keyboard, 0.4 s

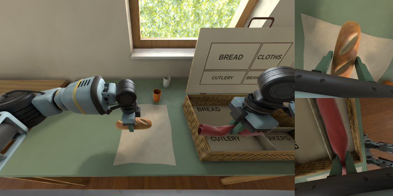R 327 354 183, 0 100 -7, 1 -7 -100, 10. L -75 437 258, -1 100 0, 0 0 100, 57. Base. Head 0 45. Camera 530, 0 70 71, 100 0 0

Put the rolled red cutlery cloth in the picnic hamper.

R> d47 f6 w12 k1 x2 L> d30 f12 w9 q1 x1
